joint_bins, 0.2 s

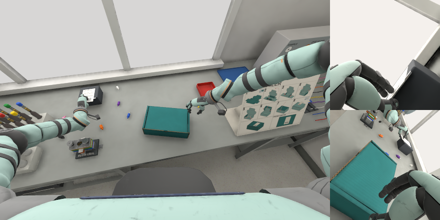R joints 94 51 -132 98 11 12 68, 433 -163 149, 0 0 -100, 30 95 0, 30, tips 13 19 104, 18 60 106, 3 61 106. L joints 40 52 -84 58 -31 -57 156, 577 471 82, 64 31 -71, -71 -12 -69, 11, tips 13 -27 104, 18 -48 106, 4 -52 105. Torso joints 416. Base. Head -1 55. Camera 69 -1 697, 57 -2 -82, -3 -100 0

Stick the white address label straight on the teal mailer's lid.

128 128 128 128 128 128 128 95 128 128 128 128 128 128 128 128 128 128 128 128 128 128 128 128 10 128 127 128 128 131 128 128 131 128 128 128 128 128 128 128
